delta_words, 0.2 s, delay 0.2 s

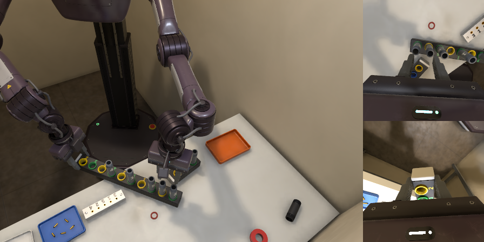R -299 789 458, 22 97 -8, 34 0 94, 45. L 8 676 347, -2 99 -11, -96 1 27, 40. Camera 820, 5 77 64, 100 -7 0

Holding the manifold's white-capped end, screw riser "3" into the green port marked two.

R right 0 tipaway 0 close 10 L left 36 up 5 away 27 tipnear 8 ccw 2 tipleft 2 open 1
